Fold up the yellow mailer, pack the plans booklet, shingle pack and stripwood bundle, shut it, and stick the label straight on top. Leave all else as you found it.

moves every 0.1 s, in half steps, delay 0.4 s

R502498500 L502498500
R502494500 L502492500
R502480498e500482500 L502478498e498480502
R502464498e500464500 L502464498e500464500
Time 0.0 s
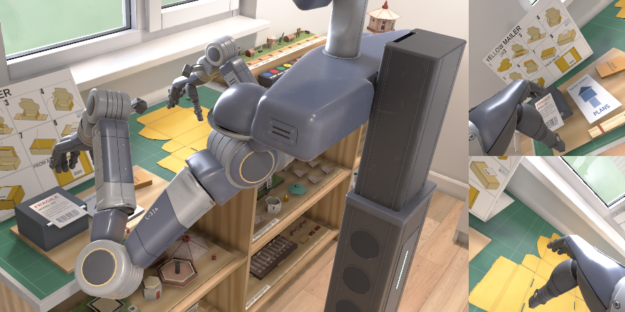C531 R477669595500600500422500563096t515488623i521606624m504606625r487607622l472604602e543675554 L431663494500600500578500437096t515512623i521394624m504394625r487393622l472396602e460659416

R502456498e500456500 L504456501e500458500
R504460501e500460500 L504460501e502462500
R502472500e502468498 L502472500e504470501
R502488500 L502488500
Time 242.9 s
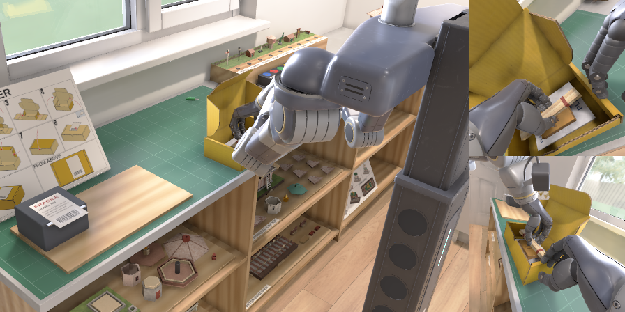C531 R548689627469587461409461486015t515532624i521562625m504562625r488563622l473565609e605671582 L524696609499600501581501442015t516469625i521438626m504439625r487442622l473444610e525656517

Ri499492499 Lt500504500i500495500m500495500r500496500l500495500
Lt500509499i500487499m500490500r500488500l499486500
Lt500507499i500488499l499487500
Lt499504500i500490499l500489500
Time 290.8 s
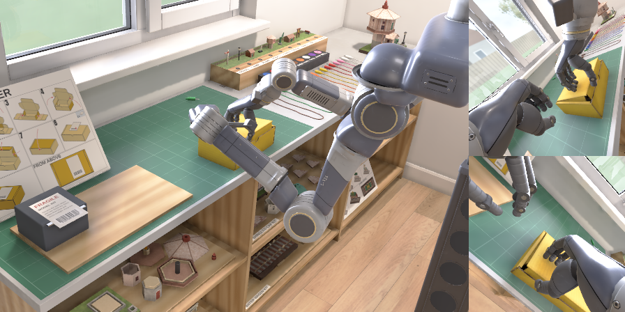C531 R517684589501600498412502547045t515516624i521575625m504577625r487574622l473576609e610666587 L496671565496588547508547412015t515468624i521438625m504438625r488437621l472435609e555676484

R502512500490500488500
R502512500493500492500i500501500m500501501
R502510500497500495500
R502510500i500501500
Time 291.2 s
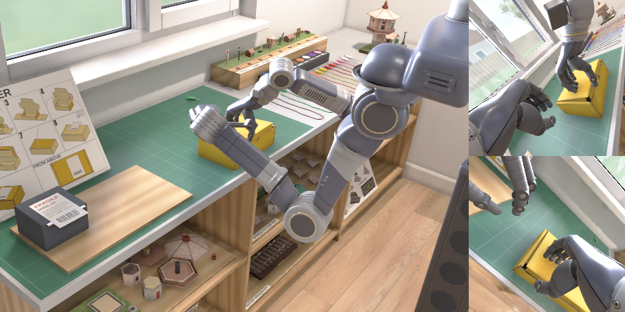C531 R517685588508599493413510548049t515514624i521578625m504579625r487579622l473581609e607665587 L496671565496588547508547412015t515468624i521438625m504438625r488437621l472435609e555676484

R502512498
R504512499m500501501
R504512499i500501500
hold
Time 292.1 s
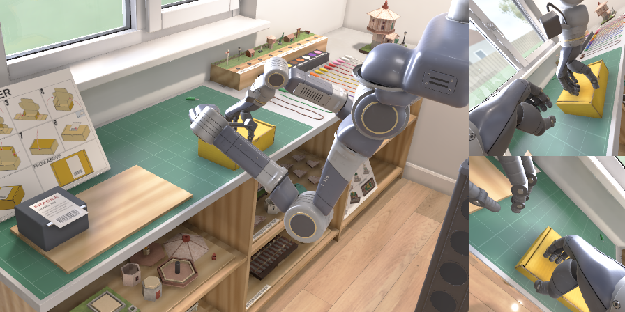C531 R517687589510599490413513548048t515514624i521578625m504577625r487579622l473581609e606664587 L496671565496588547508547412015t515468624i521438625m504438625r488437621l472435609e555676484

Lt500537498i495464497m502515458r502521459l508527470
Rm500504501 Lt500529496i495475495m501503466r502511454l506521460
Lm501499481r500500473l502508466
Ri500503500 Lr500497489l499498482
Lm500501497r500499496l500499494
Ri500504500m500504502 Lr500500498l500500498
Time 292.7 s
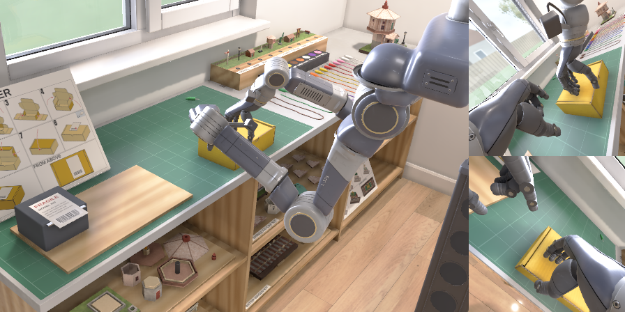C531 R517687588510599490413513548048t515514624i521578626m504578625r487579622l473581609e606664587 L496671565496588547508547412056t515501626i517401626m506458587r490461588l479459589e555676484

R504510499t500501500i500503500l499499500 L498500498t500498501i500498500r500501497l500500496
R505488503498498498500e496490511 L486496479500494500500l500499497
R508462510498496498500t500504500i500498500m500499501r500496500l500498500 L468492457500488500500i500501500
R518454532500488502500t500508499i500495500m500496499l500497500 L462492445502486502500t500496501i500504501m500500499l500500499
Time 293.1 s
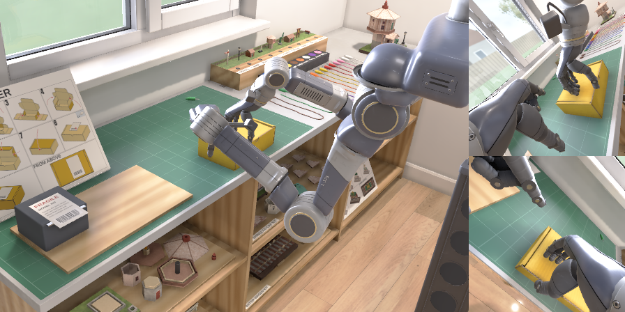C531 R517687588510599490413513548049t515514624i521578625m504578625r487579622l473581609e606664587 L496671565496588547508547412069t515512623i515399625m506457575r490459568l479461563e555676484

R531464556501478506500t501520496i500488498m500492497r500495500l500495500 L463490443504484503500t500491502i500510502m500500498r500500498l500500498
R540474572502472509500t500504500i500495500m500494499r500495500 L465490444502484500500t500496501i500504501m500500499r500500499l500501500
R540478580504470511500t499501501i500496500m500492500r500494500l500496500 L462490445502484500500t500489502i500511502m500500498r500500498l500500499
R540480582504468511500t499497502i500498501m500497501r500494500l500496500 L460492445502484502500t500499499i500499499m500500501r500500501l500500501
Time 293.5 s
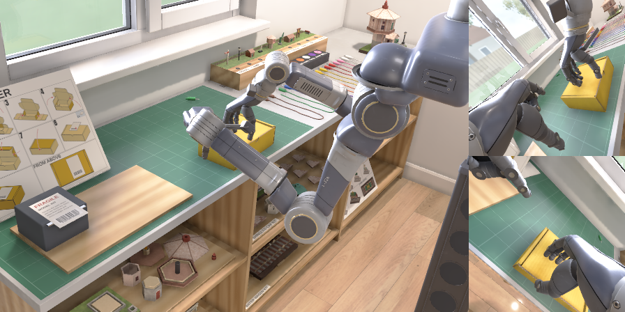C531 R519681592511599490411514543045t515518624i521578625m504578626r487577622l473579609e606662591 L490670557492588547514548413066t515509624i515399625m506457575r490460566l479461560e555676482

R540478580502468509500i500493501m500494501r500494500l500493500 L460492445502486502500i500500499
R541478578502468509500t500503500i500496500m500495500r500494500l500495500 L460492445502486500500t500502498i500497498
R540480580504468509500t500507500i500493500m500492500r500494500l500493500 L462492445502484500500t500498499i500502499
R540480580504470509500t500509500i500494500r500494500l500495500 L462492445502484502500t500495500i500504500
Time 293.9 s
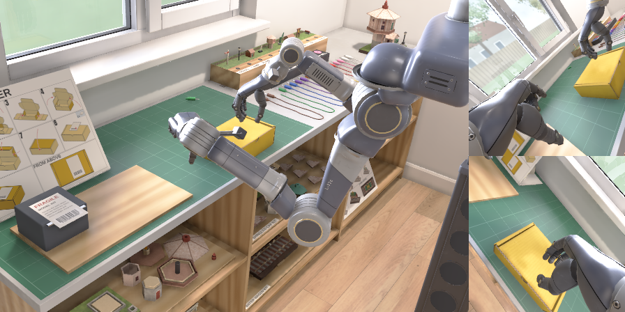C531 R527676609505600494403506522031t515525624i521571625m504570625r487570622l472574609e615664596 L481668544485587548524550417051t515499626i515409627m506457573r490460565l478461559e555676480

R543480578504470509500t500504500i500495500m500495500r500494500l500494500 L462492445502486502500t500490501i500509501m500500499l501500499
R542480580504468509500t500504500i500494500m500495500r500494500l500494500 L460492445502484500500t500477500i501522500m500500497r500500497l501500498
R539480576504470509500t500504500i500494500m500495500r500494500l500494500 L460490445502484500500t500495500i500504500m500499500r500500501l501500500
R525486548503482507500i500494500m500495500r500494500l500494500 L461490443502484502500t500500499i500500499m500500501r500500501l500500501
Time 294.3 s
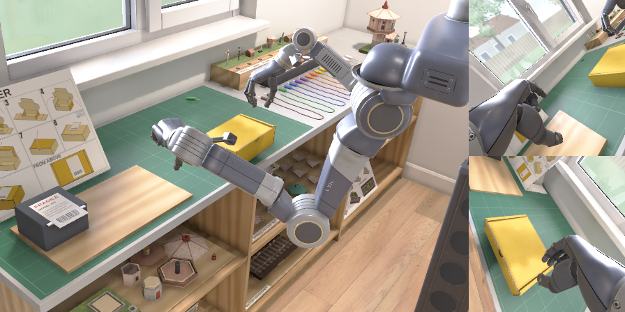C531 R535671627499600497400499498017t515531624i521563626m504563626r487563622l472566610e620661603 L472667532479586547533551421051t515499624i515408625m506457574r490460566l478461560e553676479

Rt500505500i500494500m500494500r500494500l500494500 L462492445502486502500t500504500i500495500
R502500498500498498500t500505500i500494500m500494500l500494500 L462492445502486502500
Rt500505500m500495500 L461492443502484500500t500498500i500503500
Rt500505500 L460492445502484500500t500496500i500504500
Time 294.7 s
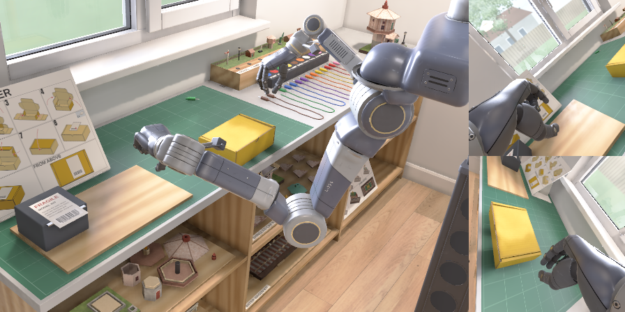C531 R542668642493600498403492478006t515536624i521556626m504557626r487555622l472559610e623656610 L462665520473585545542553426035t515488625i515418626m506456573r490460566l479461559e550674477

Rt501511496i499492497m500496498 L462492445502484502500t501486498i501514498m500500498r500500498l500500498
R502498500t502520492i499488495m500494497 L462490445502484502500t500499500i500501500m500500501r499500500l501500500
Rt502522490i499487494m500494497 L462492445502484500500t501487498i501513498m500500499r500500498l500500499e479488481
Rt503520492i499488495 L460492445502484500500t499501501i499499501m500500501r500500501l500500501
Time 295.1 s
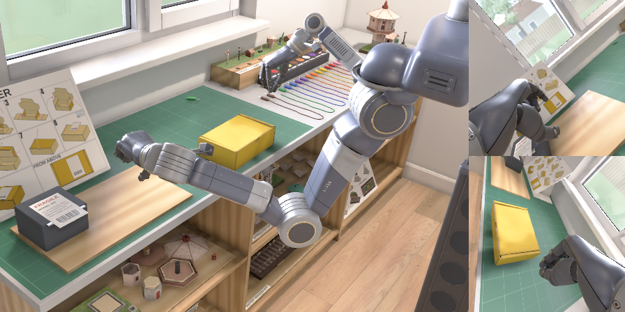C531 R542668642494600498403493477000t515541625i521552626m504551626r487551622l472553610e622656611 L452663506467584543550554433033t515487625i515421626m506457574r490460566l479461560e546672475

Rt501510496i499493497m500498499 L460492445502484502500t500494499i500507499r501500500l501500500
Rt500501499i499497499m500499500 L462490445502484502500t499501501i499498501r500500501l500500501
Rt500499499i499498499m500501500 L462492445502484502500t500493499i500507499m500500499r500500499l500500499
Rm500500499 L461500453502486502500t499500501i499500501m500500501r500500501l500500501
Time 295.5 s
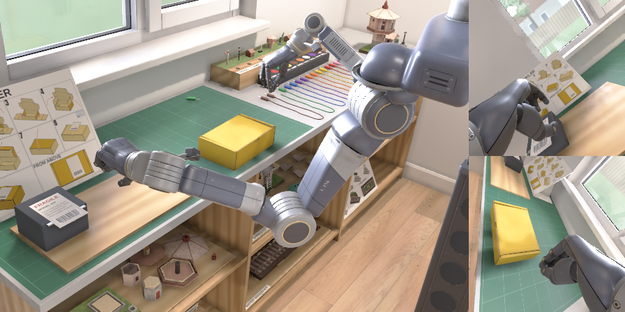C531 R542668642494600498403493477000t515545623i522551626m504549625r487551622l472553610e622656611 L443662493461583540558556440019t516478624i516430625m506457574r490460565l478461559e541670472

Rt500502499m500499500 L461510463502488502500t500494499i500506499m500499500r500500499l501500500
Rm500499500 L466534485500492500500t501489497i501511497m500500497r500500497l501499498
L473552504t500501500i500499500m500500501r499500500l501500500
L484538509t499504501m500500501r500500501l500500501
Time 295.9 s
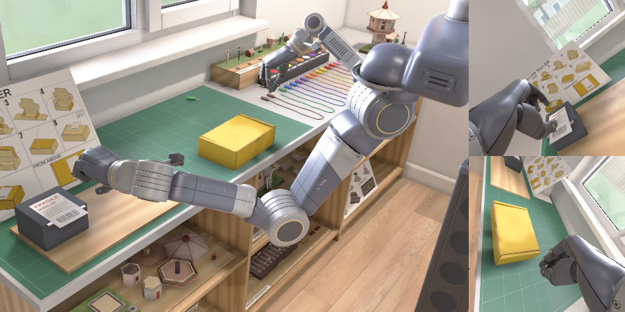C531 R542667642494600498403493477000t514542623i521552626m504550625r487551622l472553610e622656611 L434661483456582537563557447014t515474624i516433625m506457573r490460565l478461559e537667469

L497512504t499507502r500500502
hold
hold
Ri500497499
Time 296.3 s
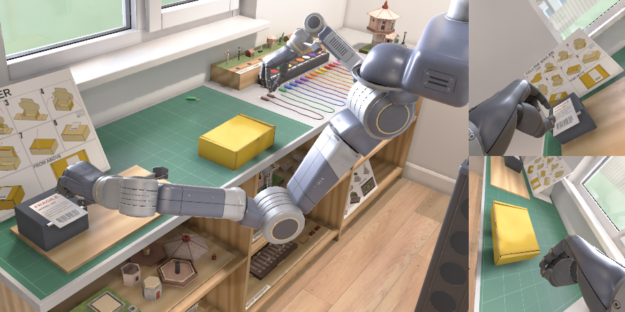C531 R542668642494600498403493477000t514542623i521552626m504549625r487551622l472553610e622656611 L428670482455582536565557449012t515472624i516434625m506457574r490460565l479461559e535666470

hold
L500498500
R504498501t501503499 L500496500
hold
hold
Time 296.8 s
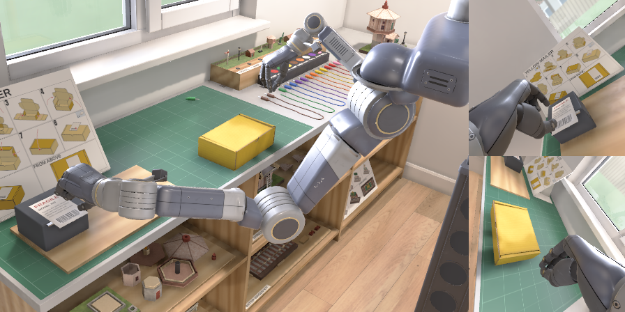C531 R542668642494600498403493477000t514542623i522551626m504549625r487551622l472553610e622656611 L428670482455582535565557449016t515475624i515431625m506456574r490460566l479461560e535666470

hold
L502522500
L500546500
L498556502
L495550503
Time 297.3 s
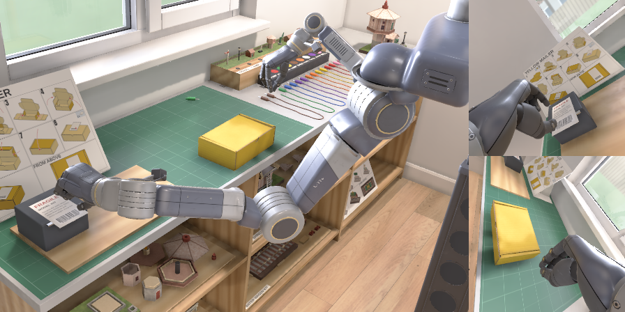C531 R543667642494600498403493477000t515542623i522551626m504549625r487551622l472553610e622656611 L428669482455582535565557449016t515475624i515431625m506456574r490460566l479461560e535666470

L490534510
L483518515
L480504516
L483496515
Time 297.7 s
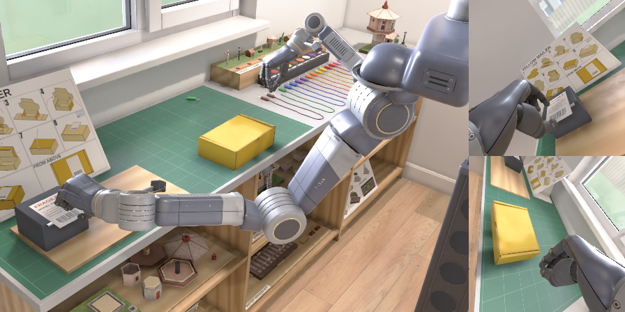C531 R543667642494600498403493477000t515542623i522551626m504549625r487551622l472553610e622656611 L427679482455582535565557449016t515475624i515431625m506456574r490460566l479461560e537667470

L490488510
L497482504
L502486500
hold
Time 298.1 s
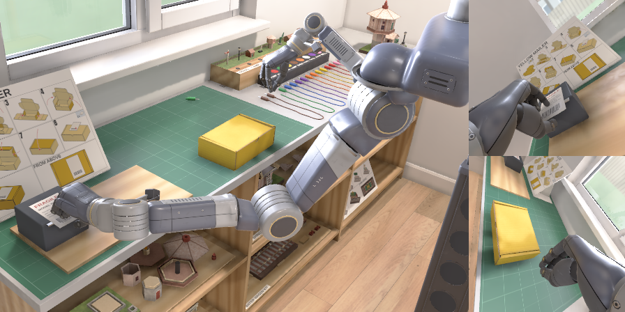C531 R543667642494600498403493477000t515542623i522551626m504549625r487551622l472553610e622656611 L423683485455582535565557449016t515475624i515431625m506456574r490460566l479461560e534665471

hold
Lt501495500i500504500
Lt501494500
Li500505500
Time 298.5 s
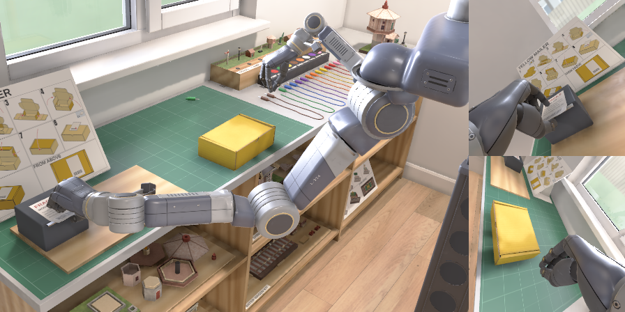C531 R543667642494600498403493477000t515542623i522551626m504549625r487551622l472553610e622656611 L422681486455582535565557449016t515475624i515431625m506456574r490460566l479461560e533664471

Rt501504500i499497499 Lt500495500i500505500
Lt500496500i500505500
Lt499496500i500505500
Rt500503499 Lt499496500i500505500
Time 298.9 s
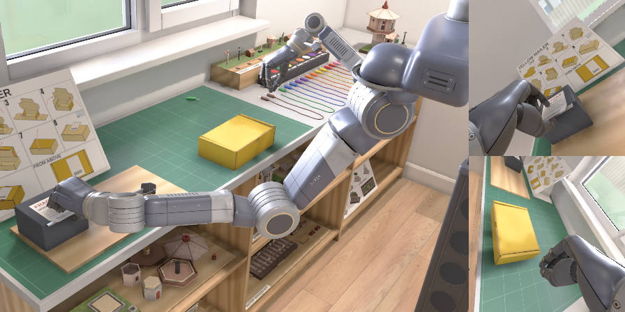C531 R543667642494600498403493477000t515542623i522551626m504549625r487551622l472553610e622656611 L422681486455582535565557449010t515471624i516435625m506456574r490460566l479461560e533664471

Lt500496500i501505500
Lt500495500i501506500
Lt500495500i500506500
Lt500495500i500505500
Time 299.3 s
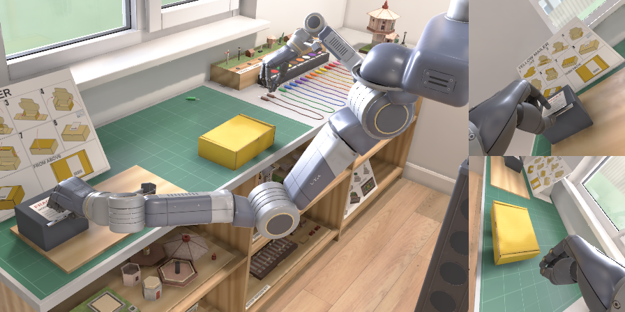C531 R543667642494600498403493477000t515542624i521552626m504550625r487551622l472553610e622656611 L422681486455582535565557449003t515466624i516440626m506456574r490460566l479461560e533664471

Ri500497499
Lt500496498i501506498m500500499r500500499l500500499
Lt501494497i502508497m500500497r500500497l500500497
Lt501492497
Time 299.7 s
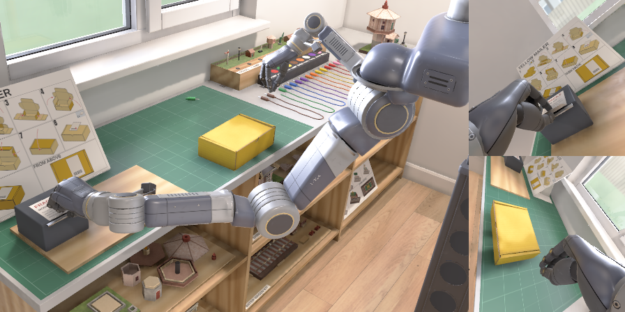C531 R543667642494600498403493477000t514542624i521552626m504550625r487551622l472553610e622656611 L422681486455582535565557449000t515461625i516446626m506456574r490460566l479461560e533664471

Li501508498m500500497r500500497
Lm500500497r500500497l501499498
Li501509497m500500497l501499498
Lm500500497r500500497l501499498
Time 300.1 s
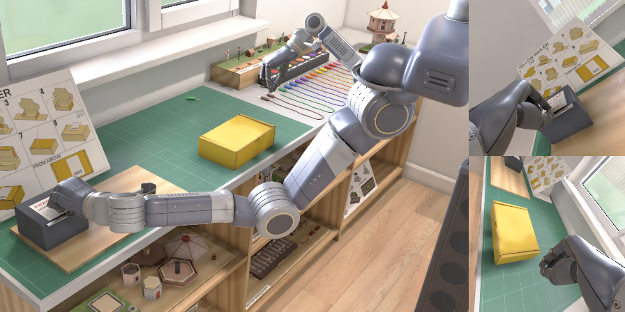C531 R543667642494600498403493477000t514542624i522552626m504550625r487551622l472553610e622656611 L421681486455582535565557449000t515460624i517448626m506456572r490460564l479461558e533664471

Lm500500497r500499498l500500498
Ll500500498
L502496500
L500484502m500499499r499499499l500499499
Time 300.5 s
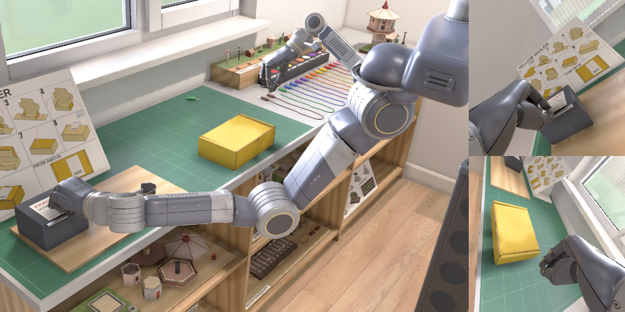C531 R543667642494600498403493477000t514542624i522552626m504550625r487551622l472553610e622656611 L422681486455582535565557449000t515460624i517448626m506456569r490460561l479460555e533664471

L497470505
L495462505
L494460507
L494456507
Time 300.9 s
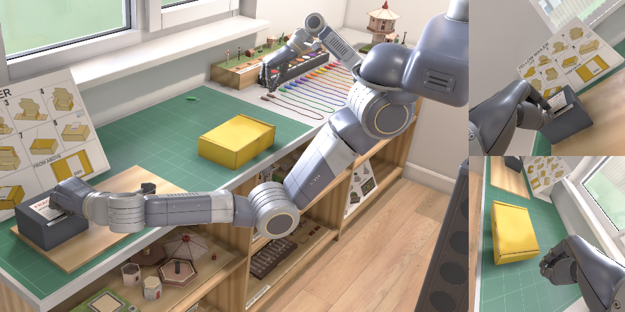C531 R543667642494600498403493477000t514542624i522552626m504550625r487551622l472553610e622656611 L421681486455582535565557449000t515460624i517448626m506456566r490459559l479460553e533664471

L494450507
L492444507
Rt501504499i499496499 L492438507
L497428504
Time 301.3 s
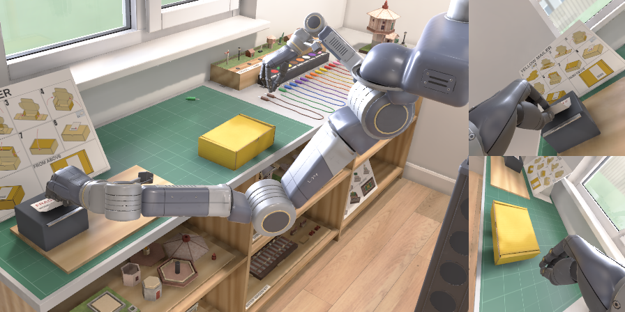C531 R543667642494600498403493477000t514542624i522552626m504550625r487551622l472553610e622656611 L420673488455582535565557449000t515459624i517448626m506455565r490459558l478459553e530662471

L502426502
Rt501502499i500497499 L502452498
L502482498
hold
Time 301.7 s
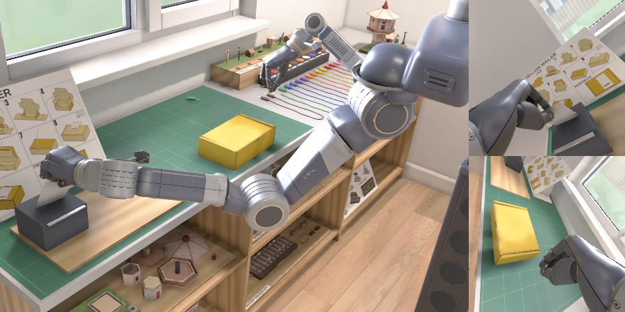C531 R543667642494600498403493477000t515542624i521552626m504550625r487551622l472553610e622656611 L418660489455582535565557449000t515459624i517448626m506455565r490459558l478459553e526658471

Rt500503499
L507500506
R498500500 L530500533502498500500
R494502499 L554502562502494500500
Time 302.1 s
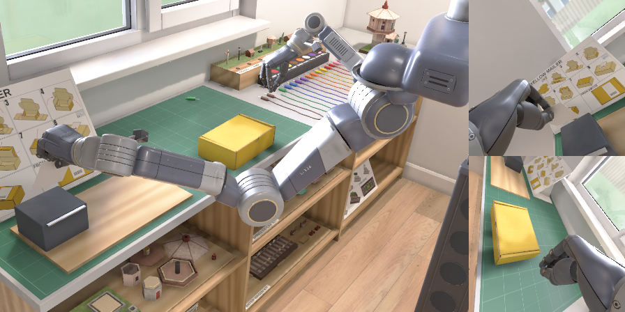C531 R543667642494600498403493477000t515542624i521551626m504550625r487551622l472553610e622656611 L418652489455582535565557449000t515459624i517448626m506455565r490458558l478459553e524656470

R494502499 L566504575500494500500
R494502501 L568502577500496500500
R492502498 L568504577502496498500
R491502496 L566504575502496498500
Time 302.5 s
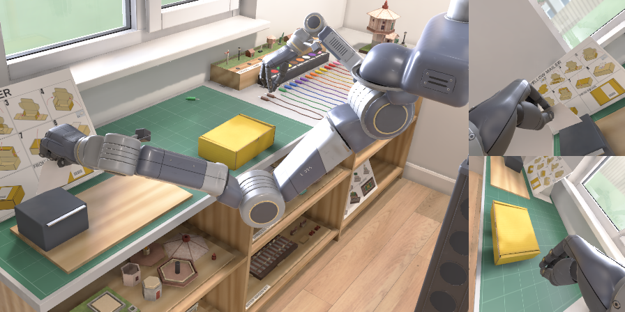C531 R542668642494600498403493477000t514542624i522551626m504550625r487551622l472553610e622656611 L422652494455582535565558451000t515459624i517448626m506455565r490458558l478459553e529662474

R490502498t501504499i499497499 L566504573500496500500
R492502498 L566504575500496500500
R492502498 L566506575502496498500
R492502498i500497499 L566504575502496498500
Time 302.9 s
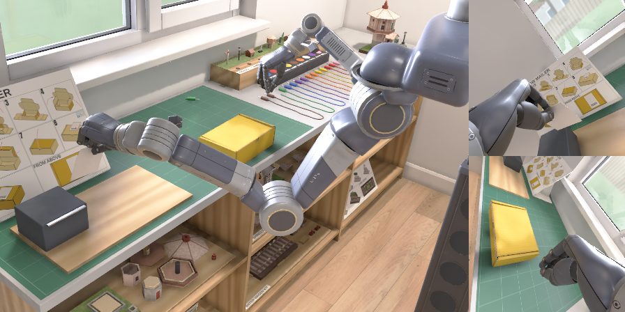C531 R540668642494600498403493477000t514542624i522551626m504550625r487551622l472553610e621655611 L438654513453582534568558454000t515459624i517448626m506455565r490458558l478459553e542670480

R492502498 L566504575500496498500
R490502498 L566504575500496498500
R490502498 L566506575502496498500
R492502498 L566504573502494500500
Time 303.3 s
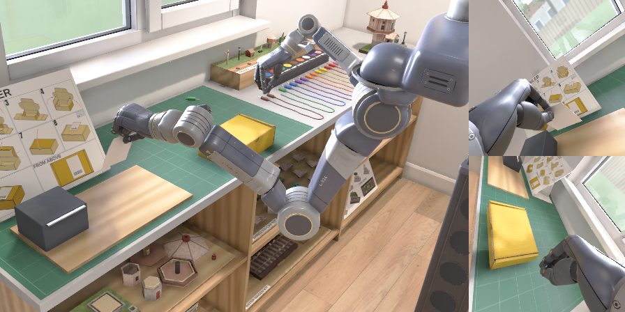C531 R538669642494600498403493477000t514542624i521552626m504550625r487551622l472553610e619654611 L451655528453582533569558457000t515459624i517448626m506455565r490458558l478459553e553675484

R492500498 L566504575500494500500
R492500498 L564504575500496498500
R490502498 L564504573502496498500
R491502496t500503499 L564506573502494500500
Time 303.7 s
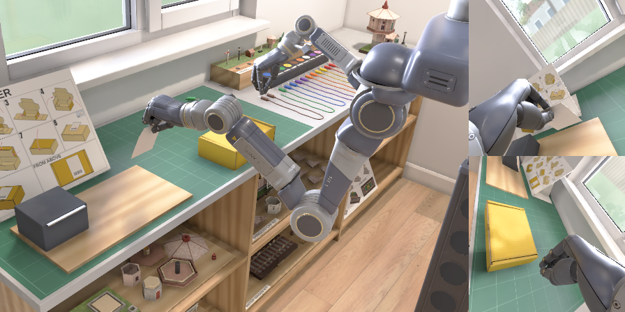C531 R535670642494600498403493477000t515542624i521552626m504550625r487551622l472553610e618654611 L465656545452582532571557460000t515459624i517448626m506455565r490458558l478459553e561677486

R491502496 L566506575500494500500t502494498
R492502498 L566504575500496498500
R492502498 L564504573502496498500
R490502498 L564504573502494500500
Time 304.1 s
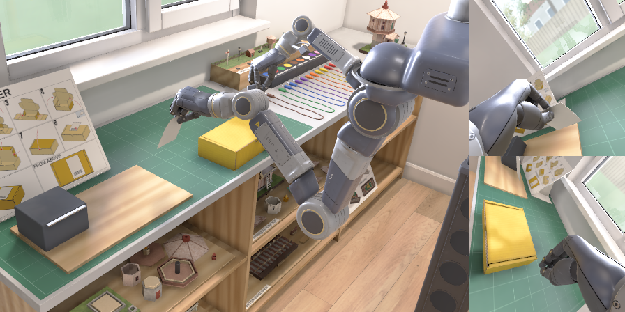C531 R533671642494600498403493477000t515542624i521552626m504550625r487551622l472553610e617653611 L480657562451582531573557463000t515459624i517448626m506455565r490458558l478459553e564678489

R491500496 L564504573502494500500
R491500496 L566504575502496498500
R490502498 L566504575500496498500e489480553
R490502498 L564504573500496498500
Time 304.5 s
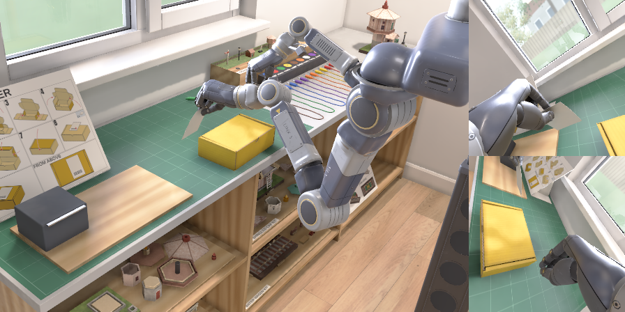C531 R531671642494600498403493477000t514542624i521551626m504550625r487551622l472553610e616652611 L494658579451582530575557466000t515459624i517448626m506455565r490458558l478459553e564676496

R493500496 L564504573502496498500
R493500496 L561504568502496500500
L538500541500498500500
R498500498
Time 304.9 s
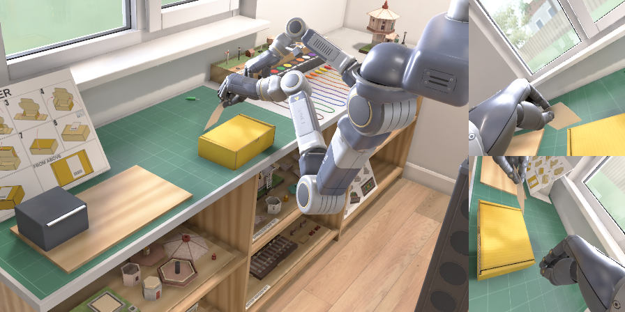C531 R528672642494600498403493477000t514542624i521551626m504550625r487551622l472553610e614651611 L508660597450582528576557470000t515459624i517448626m506455565r490458558l478459553e563672507

hold
hold
hold
hold
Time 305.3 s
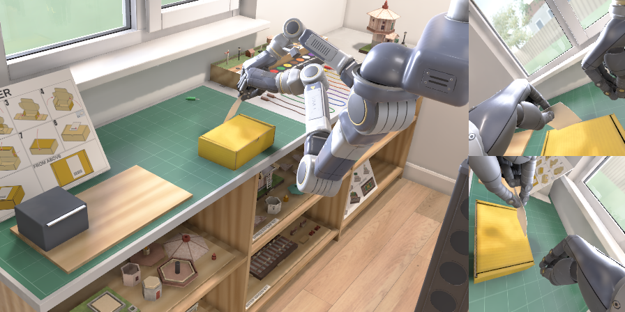C531 R527672642494600498403493477000t514542624i521551626m504550625r487551622l472553610e613651611 L519660609449582528577557472000t515459624i517448626m506455565r490458558l478459553e564668515

L501500496
R501496496 L499500496
hold
hold
hold
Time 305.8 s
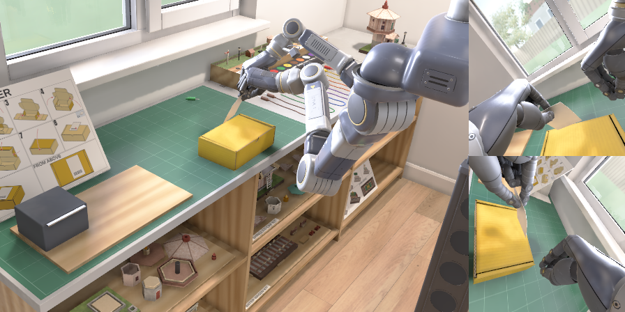C531 R527673642494600498403493477000t514542624i521551626m504550625r487551622l472553610e613651611 L518660608450582528577557472000t515459624i517448626m506455565r490459558l478459553e564669515

R495502487 L487520501504502499500
R487506475 L477542503507504497500
R484508470e499506494 L482546496507506497500
R486508470 L498540491
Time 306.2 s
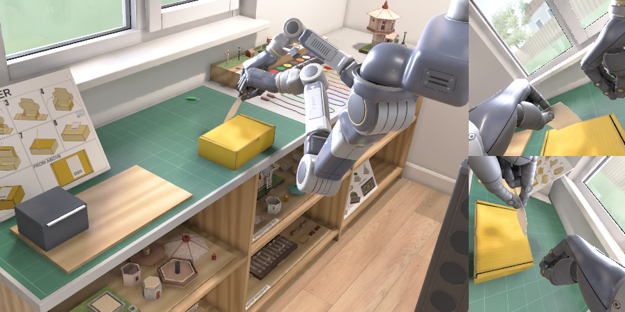C531 R527672642494600498403493477000t514542624i521551626m504550625r487551622l472553610e613651611 L518661608450582528577557472000t515459624i517448626m506455565r490458558l478459553e564669515

R487506473 L516536483502502498500
R485506472 L529532479t500492498
R485508472 L529530478
R485508472 L524532481
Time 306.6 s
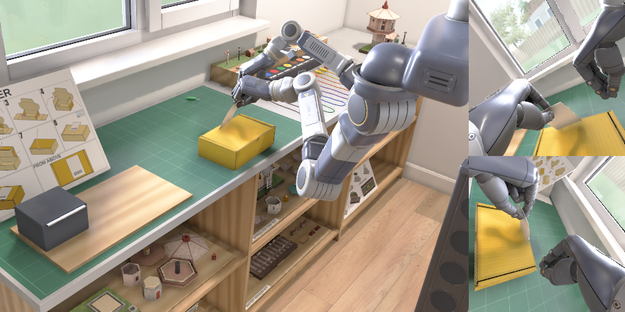C531 R524674636494600498403494477000t514542624i521551626m504550625r487551622l472553610e613653609 L515670608452582533577557472000t515460624i517449625m506455565r490458558l478459553e564672510

R485508472 L519534486
R485506472 L515532489
R485506472 L512530492
R487508475 L508526493
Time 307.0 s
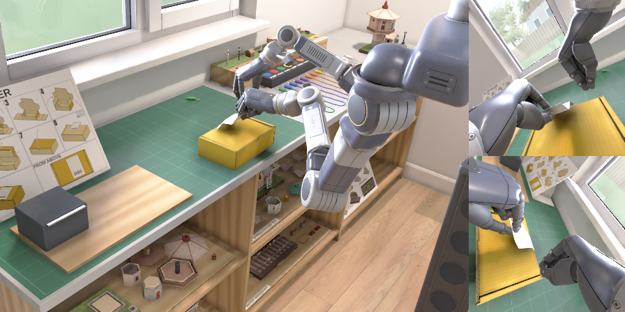C531 R521676631494600498403493477000t514542624i521551626m504550625r487551622l472553610e612654607 L520676605453582533577557472000t515460625i517449625m506455565r490458558l478459553e567675504

R492504482 L503516495
hold
L500498498
hold
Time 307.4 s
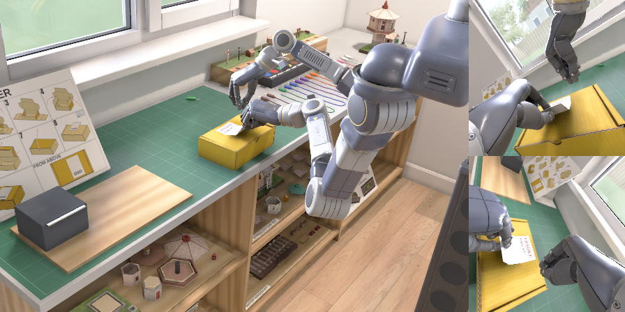C531 R517678626494600498403493477000t514542624i521551626m504550625r487551622l472553610e610655605 L523684603453582533577557472000t515460625i517449625m506455565r490458558l478459553e568676500

R499500496
R483506474
R467512452
R464516449
R472520459
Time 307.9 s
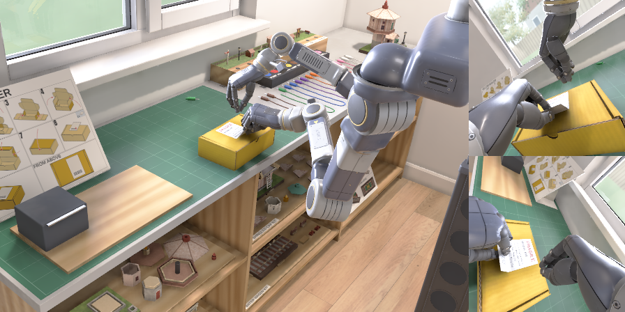C531 R517678624494600498403493477000t514542624i521551626m504550625r487551622l472553610e610655604 L524685603453582533577556471000t515460625i517449625m506455565r490458558l478459553e568676500

R485524476
R496528491
R500526498
R502518498
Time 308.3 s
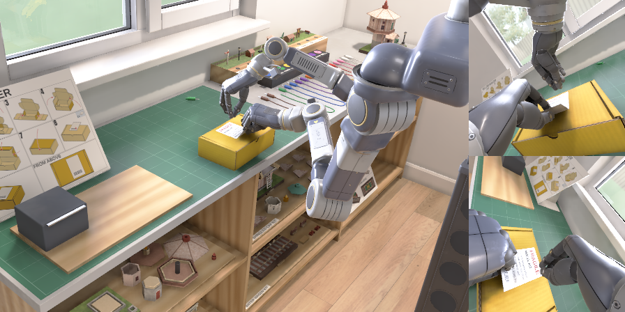C531 R510681616494600498403494477000t514542624i521551626m504550625r487551622l472553610e607656601 L523685603453582533577556471000t515460625i517449625m506455565r490458558l478459553e568676500

R502508498
R502508498500500500500t502517493i499490496m501496498
R500508498t504530483i498482491m501492495
Rt506537477i498478488m501490494
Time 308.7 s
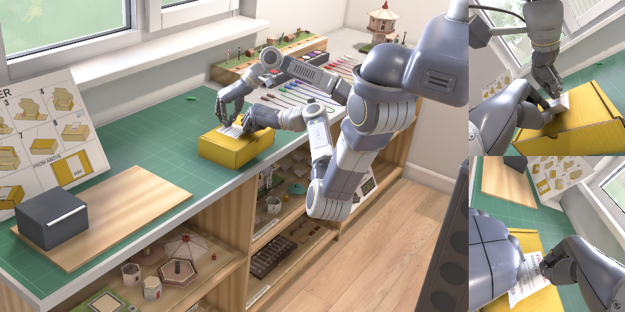C531 R509687614493600498403493477000t514542624i521551626m504550625r487551622l472553610e607657599 L524685603453582533577556471000t515460625i517449625m506455565r490458558l478459553e568676500

Lt501494498i500505498
Rt507533480i498479489 Lt500498499i500502499
Rt507532480 Lt500501500i500499500
Rt507533480i498478489 Lt500502500i500498500
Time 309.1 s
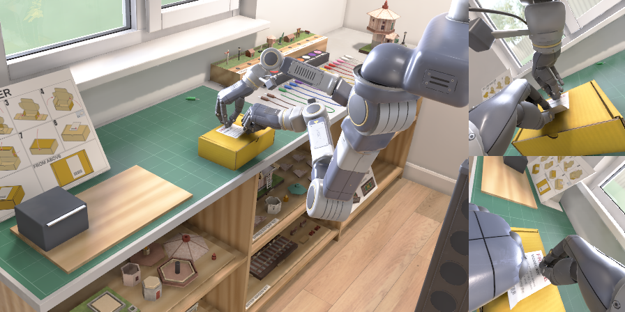C531 R508687614493600498403493477000t514546622i521550625m504549624r487551622l472553610e607657599 L524685603453582533577556471000t515460625i517449625m506455565r490459558l478459553e568676500

Rt507532480 Lt500503500i500496500
Lt500504500i500495500
Rt505525485i498483491m500492496 Lt500512499i499488500m500501503r500501503l500501502
Rt504518490i499487494m500494497 Lt500514499i498488500m500501505r500502503l500502503
